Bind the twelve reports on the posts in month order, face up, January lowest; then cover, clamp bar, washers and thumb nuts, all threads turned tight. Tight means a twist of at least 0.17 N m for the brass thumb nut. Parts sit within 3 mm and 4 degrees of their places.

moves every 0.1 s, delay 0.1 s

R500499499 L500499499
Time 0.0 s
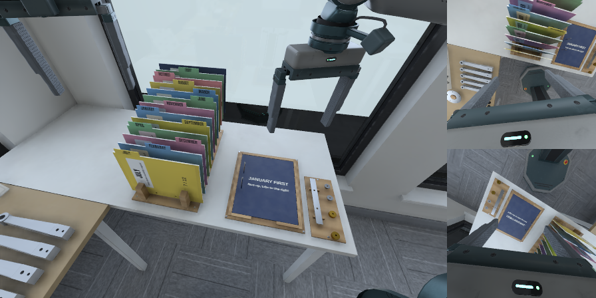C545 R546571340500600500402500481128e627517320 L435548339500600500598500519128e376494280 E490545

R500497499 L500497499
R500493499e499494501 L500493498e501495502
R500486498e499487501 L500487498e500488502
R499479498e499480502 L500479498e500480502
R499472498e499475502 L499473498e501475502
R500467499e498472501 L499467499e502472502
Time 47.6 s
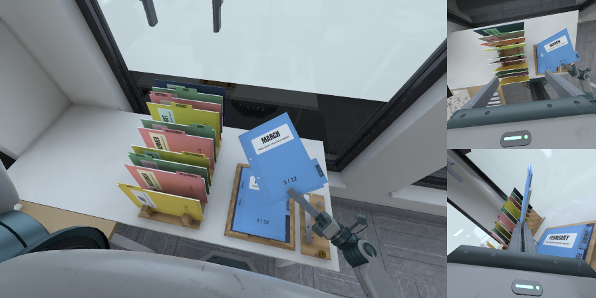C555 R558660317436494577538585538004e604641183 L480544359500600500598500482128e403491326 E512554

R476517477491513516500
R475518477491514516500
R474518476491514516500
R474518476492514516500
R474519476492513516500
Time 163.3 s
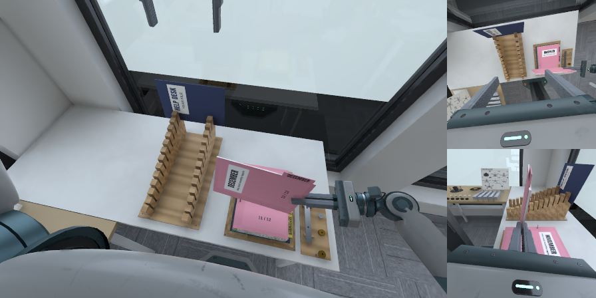C555 R558652306408533521527514595004e640623211 L480545359500600500598500482128e403491325 E512554

R501508492489514516500
R499508493490514516500
R500508493490514516500
R500509493490514516500
R500508493490514516500
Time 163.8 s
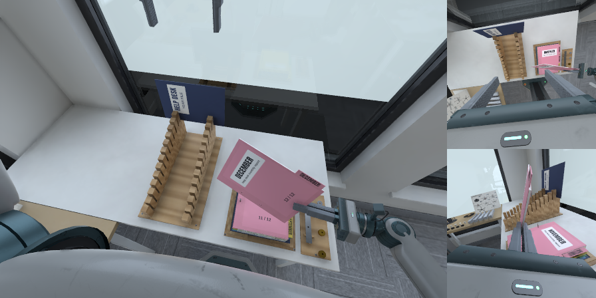C555 R560656303409515539541539582004e631627195 L480545359500600500598500482128e403491325 E512554

R499509493490514517500
R499509494490514517500
R498509494490514516500
R496509494490514516500
R494509494490514516500
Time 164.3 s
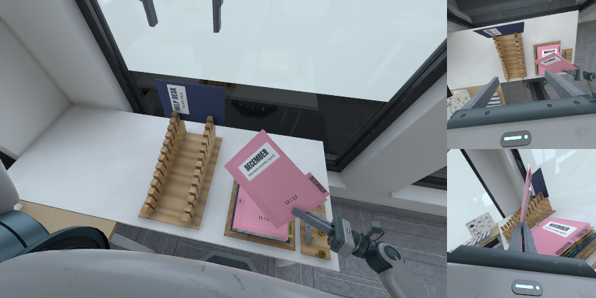C555 R560660301416503555545560566004e622631185 L480545359500600500598500482128e403491326 E512554

R492509495491513516500
R490509495491513516500
R489509496491513516500
R487510496491514516500
R485510496491514516500
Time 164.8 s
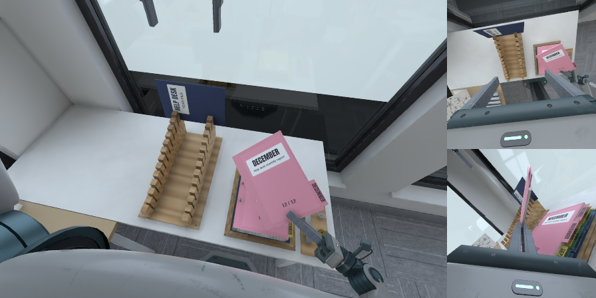C555 R556665300432494573540581544004e604635172 L480545359500600500598500482128e403491326 E512554

R483511496491514516500
R481510497491513516500
R480511497491513516500
R479511497491513516500
R478512497491514516500
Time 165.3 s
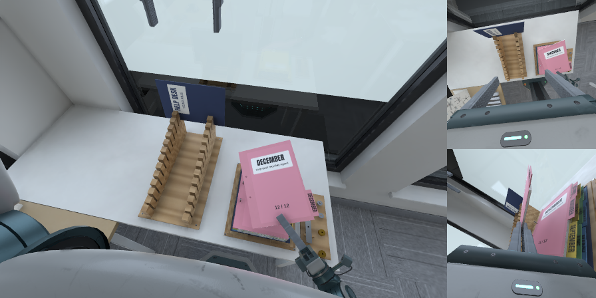C555 R549670299448493585528593525004e588637166 L480545359500600500598500482128e403491326 E512554

R478512497491514516500
R478514497491514516500
R478519496491513515500e440498493
R480523496492512514500e435497498
R485523497494509510500e448499503
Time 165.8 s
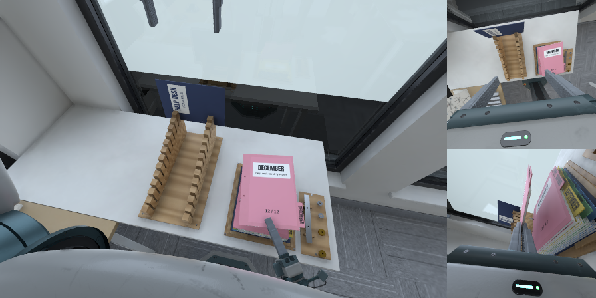C555 R539678297470498595506600504004e559636159 L480545359500600500598500482128e404491326 E512554

R491519498497505506500e466500505
R497512499499502503500
R500505499
R501502499
hold
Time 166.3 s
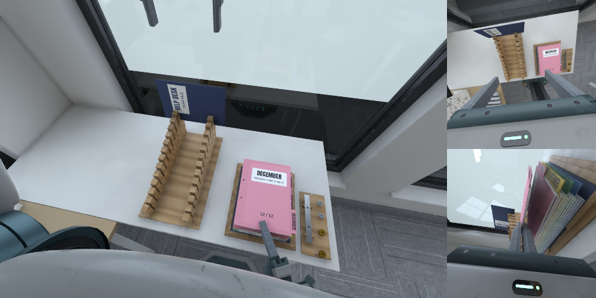C555 R537684297475501597500600499004e550636161 L480545359500600500598500482128e404491326 E512554

hold
hold
R500501499
R500503499502501500500
R501506499
R500506499
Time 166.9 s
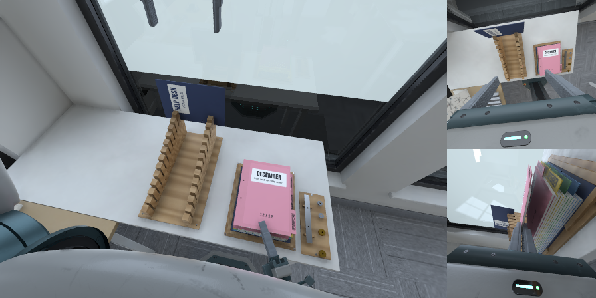C555 R537685297475500597500600500004e550637161 L480545359500600500598500482128e404491326 E512554

R500507499
R500507499
R501506499
hold
hold
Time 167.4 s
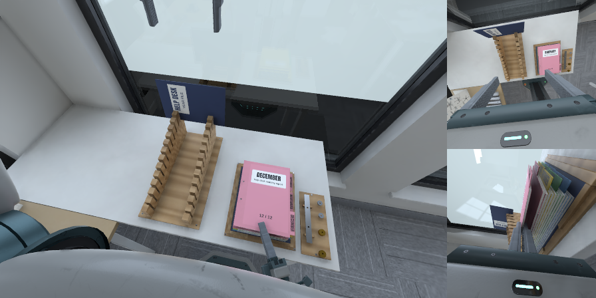C555 R537688297476500597500600500004e548638163 L480545359500600500598500482128e404491326 E512554

hold
R500499499500500499500
R500500499499500498500
R500501499498500497500
R500502500497500497510
R501501500
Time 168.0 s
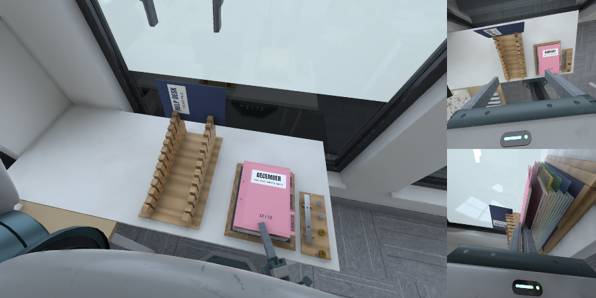C555 R537688297476500597501600500004e548638163 L480545359500600500598500482128e404491326 E512554

R501499499
R503499494
R506499488
R510499480
R514498473
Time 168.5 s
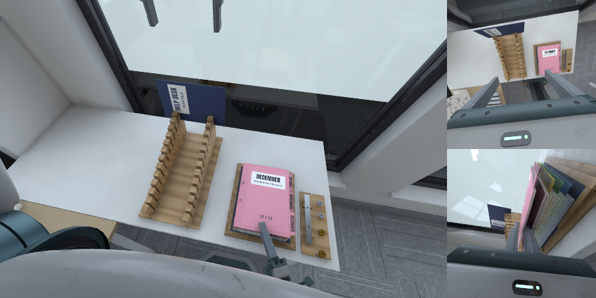C555 R538688296476503597503600497014e549636161 L480545359500600500598500482128e404491326 E512554

R516498469
R516498468
R515498469
R514497471
R507493481502497498500
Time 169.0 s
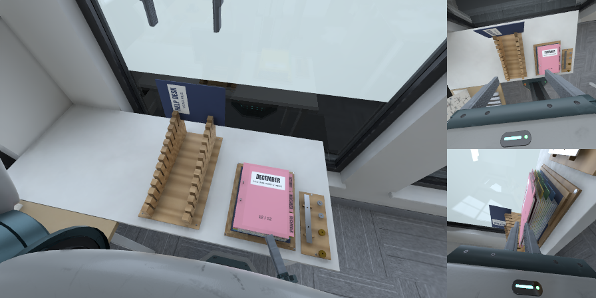C555 R545687283476504597503600497014e552630152 L480544359500600500598500482128e404491326 E512554

R497486491504495495500
R488478500507491491500
R482471504509488488500
R480469511510486485500
R480468519510485485500
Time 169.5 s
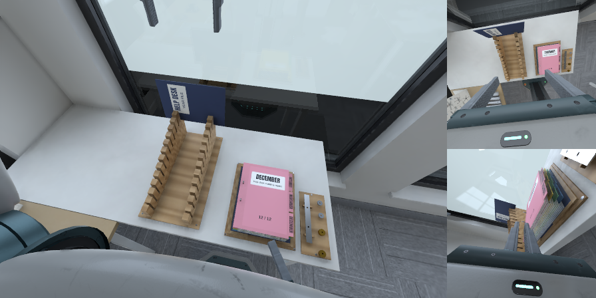C555 R543681280467500595512599504014e557628150 L480545359500600500598500482128e404491326 E512554

R482470528510485485500
R484471536511485485500
R486473542511485485500
R487475546511485485503
R488476550510485485500
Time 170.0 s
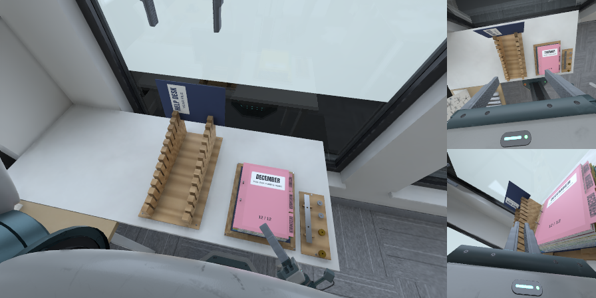C555 R534667295445495583532591526016e578637163 L480545359500600500598500482128e404491326 E512554

R488476553510485485500
R489477555510486485500
R490478556510486485500
R490478557510486485500
R491479558510485485500
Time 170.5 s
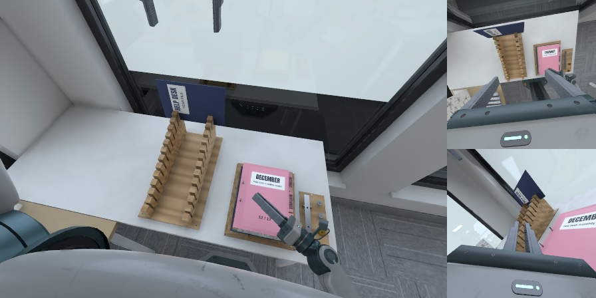C555 R528658315429497571542578546017e598645187 L480545359500600500598500482128e403491326 E512554

R490479558510485484500
R491479558510485485503
R491479558510486485500
R491480557510486485500
R491480557510486484500
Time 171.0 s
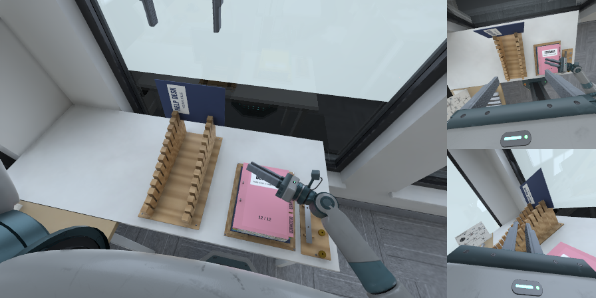C555 R524650341416504554545559566020e614645226 L480545359500600500598500482128e403491325 E512554

R491480557509486484500
R492479557509486484500
R492479557510486485503
R492480557510486485500
R492481556510486485500
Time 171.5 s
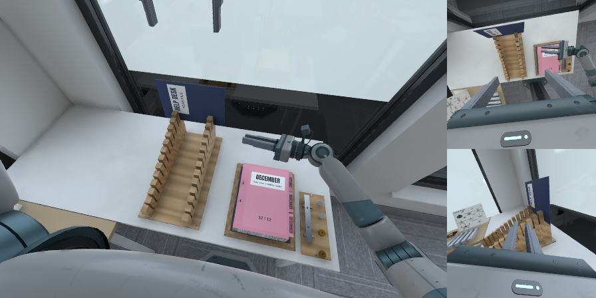C555 R519640368408518535539536585023e613634269 L480544359500600500598500482128e403491325 E512554

R491482554509487485500
R490482552509488486500
R489484550508488487500
R487485548508489487500
R484488543507490488500
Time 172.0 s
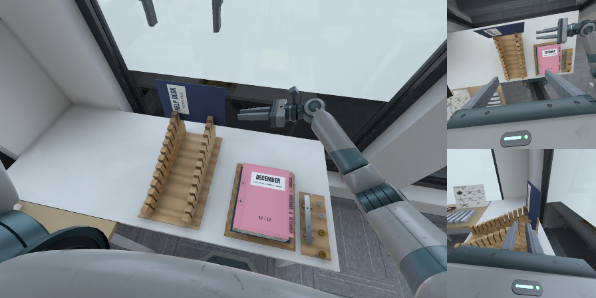C555 R515634389407531521528518594023e604621294 L480544358500600500598500482128e403491324 E512554

R481491538507492490500
R481496526505495493500
R483500515
R489501506501500498500
R494500502
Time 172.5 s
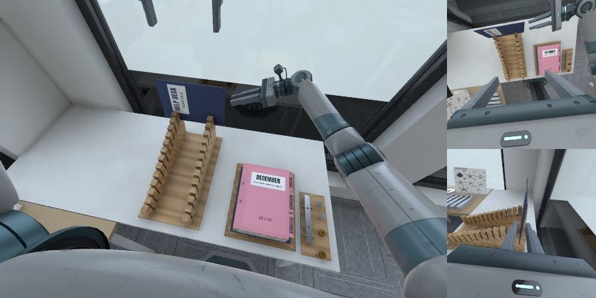C555 R507631404410542513518507598023e589606312 L480545358500600500598500482128e403491324 E512554

hold
hold
hold
R494502499
R487505501500500499500
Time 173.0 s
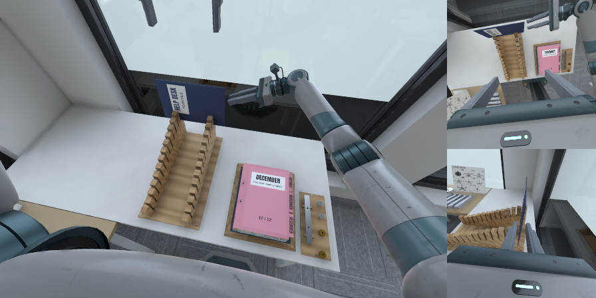C555 R506632405410542514518507598023e588605313 L480544358500600500598500482128e403491324 E512554

R477510503
R471512505
R472512505
R477509504
R487505502
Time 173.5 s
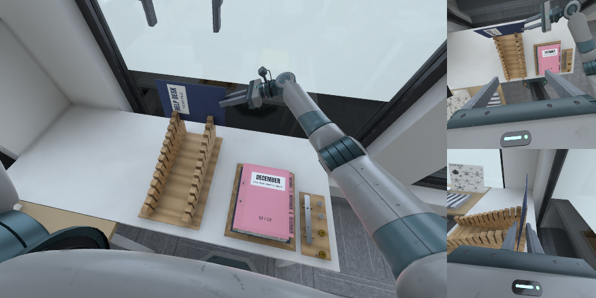C555 R496636407411543513518507598023e580605315 L480544358500600500598500482128e403491324 E512554

hold
hold
R501498498500500500477
hold
hold
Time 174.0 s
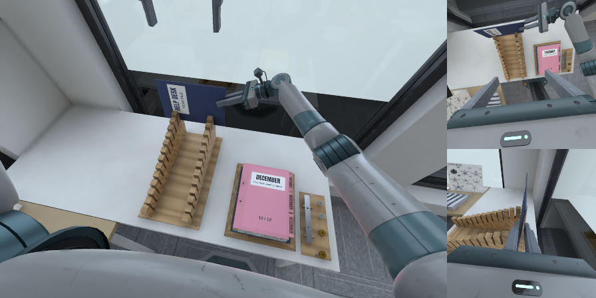C555 R493638408411543513518507598003e576604316 L480544358500600500598500482128e403491324 E512554

hold
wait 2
R509491497
R519482496
R534470494
R544461492
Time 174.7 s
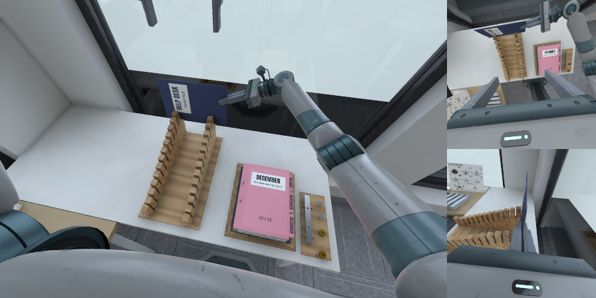C555 R497635407411544513518507598003e579604315 L480545358500600500598500482128e404491324 E512554

R552458491e543489494
R556458490
R559464490
R561470489
R563478488
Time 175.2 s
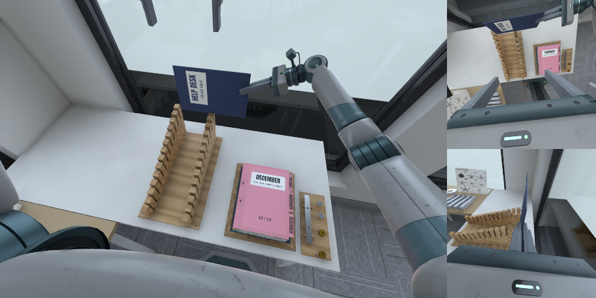C555 R519619404411544513518507598003e597600313 L480544358500600500598500482128e403491324 E512554

R565485486
R566491485
R567495485
R566498485
R565499484500501501500e528492485
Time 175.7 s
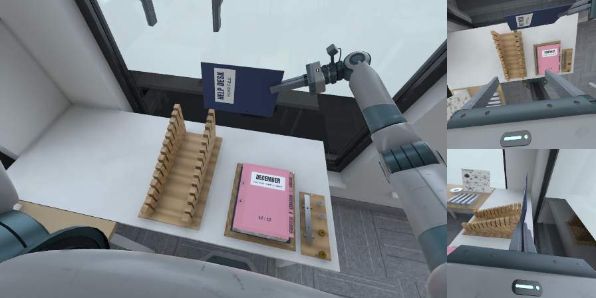C555 R548614399411543514518507598003e612598306 L480544358500600500598500482128e403491324 E512554

R562502478499503503500e530499479
R557506472497505506500e531508469
R542512463494509510500
R526517457492512513500
R509521454490513515500
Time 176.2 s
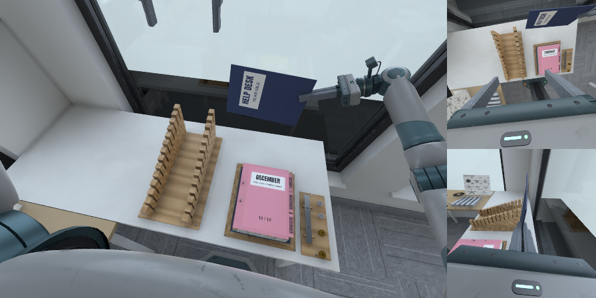C555 R572617389409537519525513596003e627600294 L480544358500600500598500482128e403491324 E512554

R499522454490513516500
R493522455489513517500
R492522456490514517500
R493522456490514517500
R493523456490514517500
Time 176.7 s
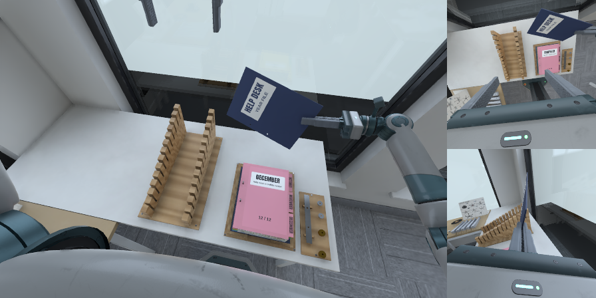C555 R572627370408520534539535585003e635618265 L480544358500600500598500482128e403491325 E512554

R493523456490513517500
R493523456490513517500
R492523457490513516500
R491524457489514516500
R489524458490514516500
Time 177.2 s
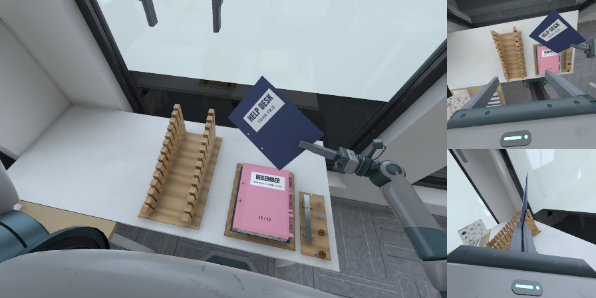C555 R569638352414506552545558568003e634630235 L480544359500600500598500482128e403491325 E512554

R488524458490514517500
R487524458490514517500
R486525458490513516500
R484525458490513516500
R483525459491514516500
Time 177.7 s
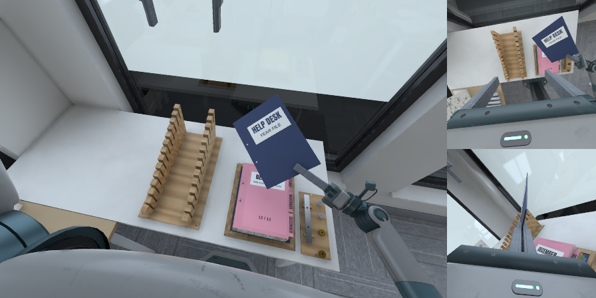C555 R564650333429496570541579545003e621638202 L480544359500600500598500482128e403491325 E512554

R482525459491514517500
R481525459490514516500
R480526459490514516500
R479526459490514516500
R478527459491514516500
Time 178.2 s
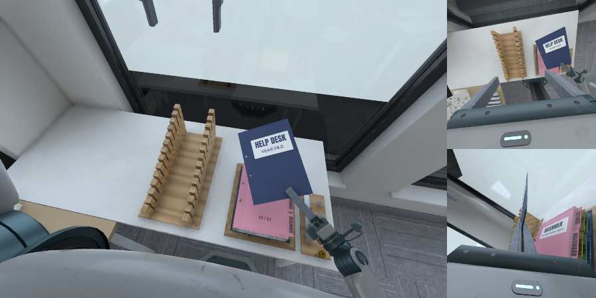C555 R557662316448494585527593524003e598641177 L480544359500600500598500482128e403491326 E512554

R478527459491514516500
R478528460490514516500
R479530461490514516500
R481532464491512514500
R484532469493510512500e436490484
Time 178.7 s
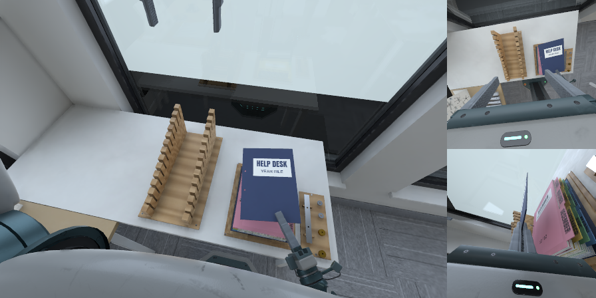C555 R549675299468498595508600505003e568636160 L480545359500600500598500482128e404491326 E512554

R489527478496507508500e452494494
R493520487498504505500e468498500
R497512494499502502500e487501503
R499507498
R501502499
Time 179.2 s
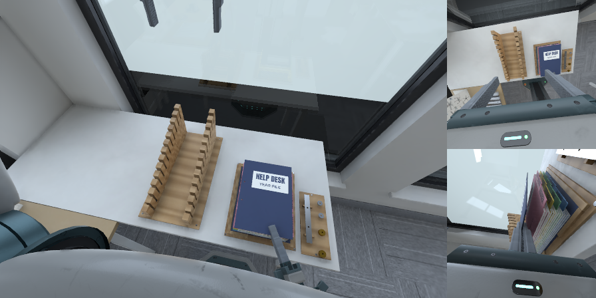C555 R546683293474501597500600499003e555635158 L480545359500600500598500482128e404491326 E512554

hold
hold
R500499499
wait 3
R500501501502500500500
R499503504
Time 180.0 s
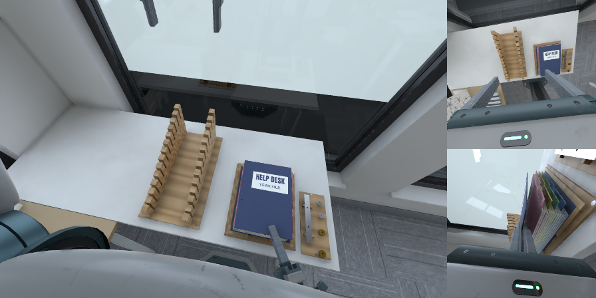C555 R545684293474501597500600499003e555635158 L480545359500600500598500482128e404491326 E512554

R499505505
R499505505502500500500
R499507502
R500507500
R500505499
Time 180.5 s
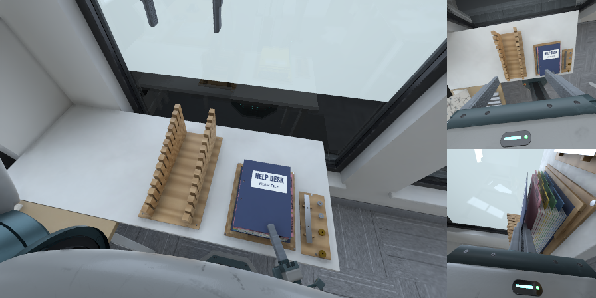C555 R545686295474499597500600501003e554637161 L480545359500600500598500482128e404491326 E512554

hold
hold
hold
R500499500500500498500
R500499500500500496500
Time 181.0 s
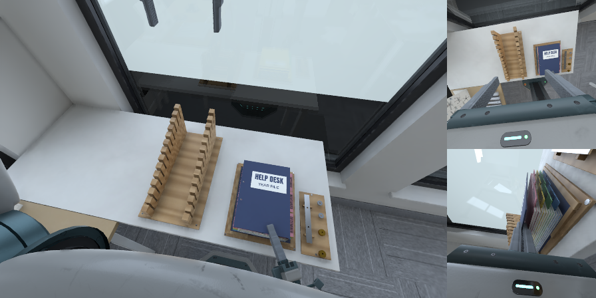C555 R545688295474499597501600501003e553638162 L480545359500600500598500482128e404491326 E512554

R500500499499500494500
R500499499499500494511
R500499498499500495500
R500497498
R503499494
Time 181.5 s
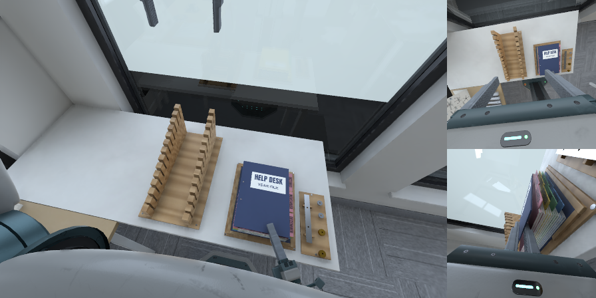C555 R545687295474502597507600500013e554637161 L480545359500600500598500482128e404491326 E512554

R506499488
R510499479
R513499472
R515499469
R516498468
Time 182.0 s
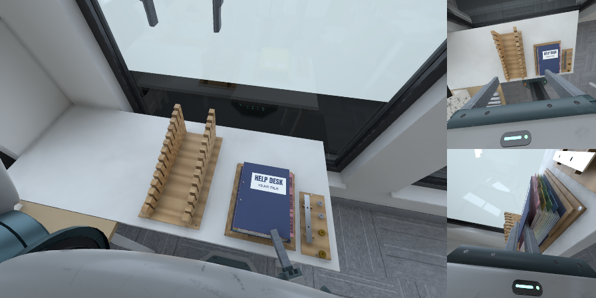C555 R549686287474503597508600499014e555633156 L480545359500600500598500482128e404491326 E512554

R516498469
R515498471501500496522
R511499480505500478500
R506499489511499457500
R501499497515498441500
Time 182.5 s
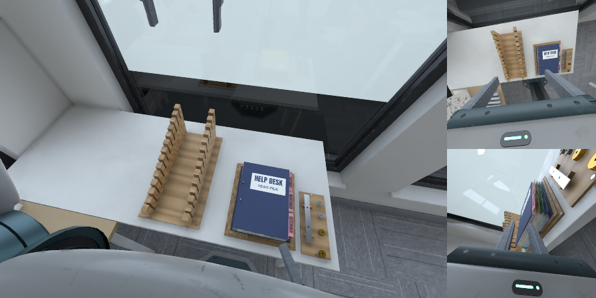C555 R554686277474503597529595505036e553628151 L480545359500600500598500482128e404491326 E512554

R499500499516498435500
R499500500516498434500
R500500499516498434500
R501499499516498436500
R500499499516498438500e476503513
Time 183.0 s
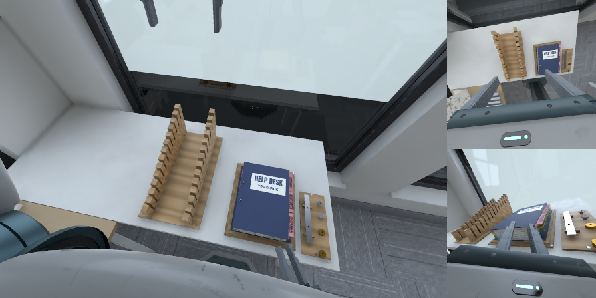C555 R554686277475503597591535523036e539629155 L480545359500600500598500482128e404491326 E512554

R500499499515498439500e486502509
R500500499515498440500e494501504
R501500499515498440500e497501502
R501500499515498440500e501501500
R501499499515498440500e503500499
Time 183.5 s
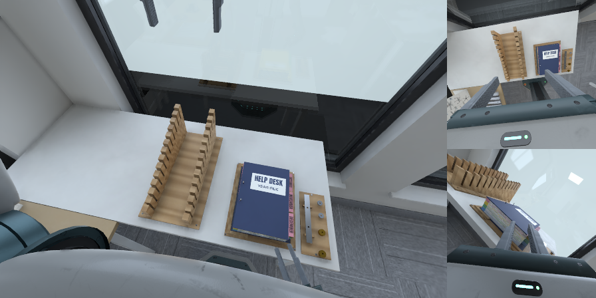C555 R554686277475503597581445522036e533630159 L480545359500600500598500482128e404491326 E512554

R500499499515498439500e502500499
R500499499515498439500e502500499
R500500499515498440500e498501501
R500499499515498440500e499500502
R501500499515499440500e501500500
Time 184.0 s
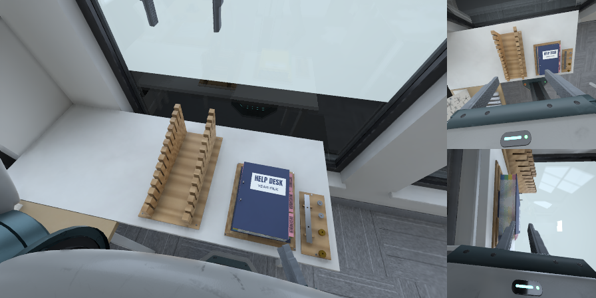C555 R554686277475502597496400501036e533630159 L480544359500600500598500482128e404491326 E512554

R500499500515499440500e502500499
R500500499515498440500e501501500
R500499499514498440500e497501502
R501500499513498445500e498500502
R500500499511499454500e500500501
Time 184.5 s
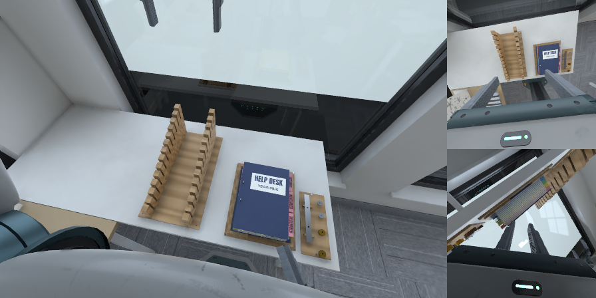C555 R554686277474502597426435482036e533630159 L480544359500600500598500482128e404491326 E512554

R500500499508499468500e502500499
hold
R501499499
hold
hold
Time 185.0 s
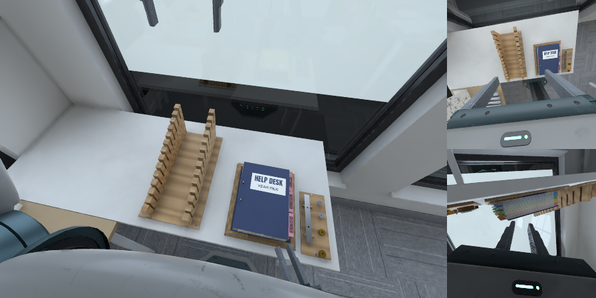C555 R554686277474502597408467476036e533630159 L480544359500600500598500482128e404491326 E512554

R499498500501499499500
R496491503503494496500
R491482506505488492500
R490478508507483489500
R490478508507482487500
R492481507507481486500
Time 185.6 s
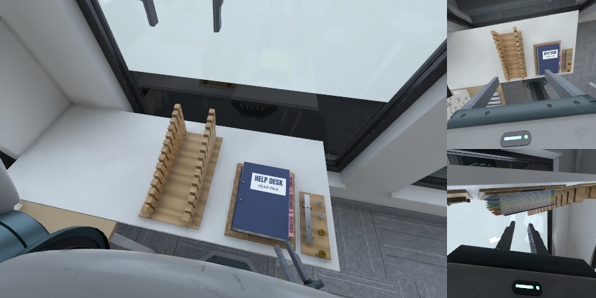C555 R552681279464500593409476465036e539632158 L480544359500600500598500482128e404491326 E512554

R493484506507482485500
R494486506507482485500
R495488506506482485500
R496488506506483484500e546508507
R498490506506483484500e546508509
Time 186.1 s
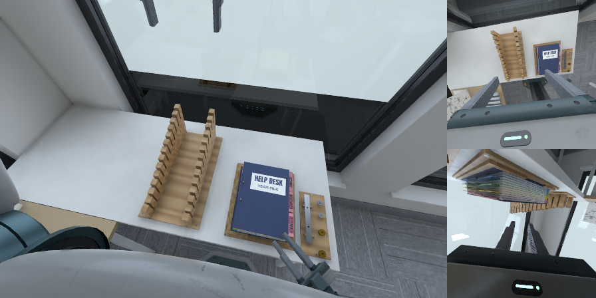C555 R548674282440502580420499440036e555636159 L480544359500600500598500482128e404491326 E512554

R498491505506483484500
R499492505506483484500
R500493505507484484500
R501494505507484483500
R501495504507484483500
